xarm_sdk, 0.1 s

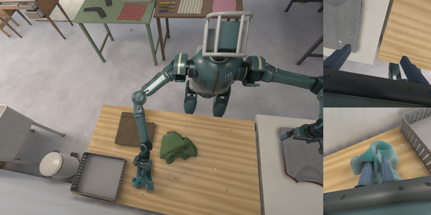R 699 -405 929, 78 -17 -61, -21 -98 0, 18. L 415 412 1143, 0 0 -100, 0 -100 0, 110. Base. Camera 715 -135 2035, -41 -17 -90, -15 98 -11
right.set_servo_cartesian([699.4, -404.8, 928.6, 179.9, -52.4, -11.9])
right.set_gripper_position(137)
left.set_servo_cartesian([415.3, 412.3, 1142.7, -180.0, 0.0, 0.0])
left.set_gripper_position(850)
base.move(0.0, 0.0, 0.0)

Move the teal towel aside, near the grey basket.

right.set_servo_cartesian([718.3, -407.0, 900.2, 179.9, -53.4, -12.4])
right.set_gripper_position(87)
left.set_servo_cartesian([415.4, 412.3, 1142.6, -180.0, 0.0, 0.0])
